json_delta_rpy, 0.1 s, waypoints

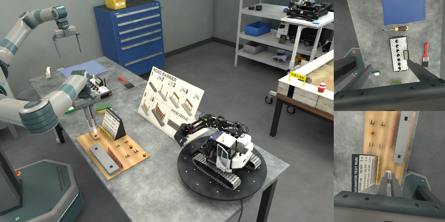R 470 -325 127, 0 0 -100, -98 -18 0, 11. L 509 277 304, 0 0 -100, 98 18 0, 128. Base. Camera 374 -1454 878, 35 76 -55, 89 -45 -6

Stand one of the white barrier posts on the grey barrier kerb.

{"right": {"position": {"x": 2.1, "y": -86.7, "z": 3.2}, "rotation": {"roll": 0.0, "pitch": 0.0, "yaw": -0.6}, "grip": 0.00}, "left": {"position": {"x": 0.0, "y": -0.3, "z": 0.3}, "rotation": {"roll": 0.3, "pitch": -0.1, "yaw": -0.6}}, "base": {"forward": -0.6, "left": -0.3, "turn_left": 0.0}}
